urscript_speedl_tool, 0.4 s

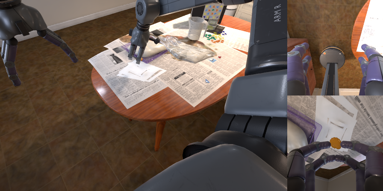R -43 504 698, -22 97 7, -22 2 -98, 24, tips 22 -20 157, 22 23 157, -22 7 158, -22 -7 157. L -315 312 394, 0 100 0, 78 0 62, 151, tips 22 88 176, 22 -88 176, -22 -88 176, -22 88 176. Camera 592, 0 76 65, 100 0 0

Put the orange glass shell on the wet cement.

speedl(in_tool([-0.036, -0.202, -0.116, 0.22, -0.15, 0.66]), a=5) # right
rq_move(240) # right
set_thumb([0.000, 0.000, 0.000]) # right
set_index([0.000, 0.000, 0.000]) # right
set_middle([0.000, 0.000, 0.000]) # right
set_ring([0.000, 0.000, 0.000]) # right
speedl(in_tool([0.000, 0.000, 0.000, 0.00, 0.00, 0.00]), a=5) # left
rq_move(0) # left
set_thumb([0.000, 0.000, 0.000]) # left
set_index([0.000, 0.000, 0.000]) # left
set_middle([0.000, 0.000, 0.000]) # left
set_ring([0.000, 0.000, 0.000]) # left
